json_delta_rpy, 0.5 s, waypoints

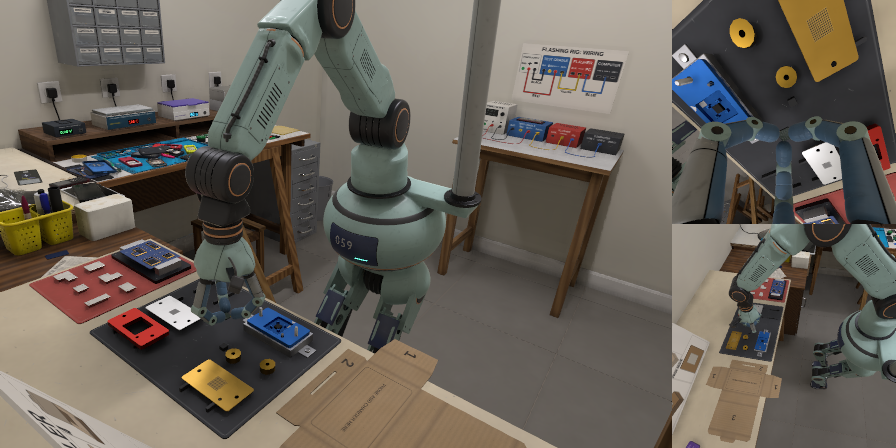R 512 56 48, 0 0 -100, 50 -87 0, 13, tips 0 -14 133, 13 7 133, -12 7 133. Base. Camera 929 559 514, -75 -52 -41, -59 80 6

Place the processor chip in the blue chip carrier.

{"arm": {"position": {"x": -28.8, "y": 33.7, "z": 5.4}, "rotation": {"roll": 0.0, "pitch": 0.1, "yaw": 0.0}, "grip": 0.00, "thumb": {"thumb_x": 0.0, "thumb_y": 3.4, "thumb_z": -2.2}, "index": {"index_x": -5.1, "index_y": -2.7, "index_z": -3.3}, "middle": {"middle_x": 5.0, "middle_y": -2.7, "middle_z": -3.3}}, "base": {"forward": -0.1, "left": -0.2, "turn_left": 0.0}}
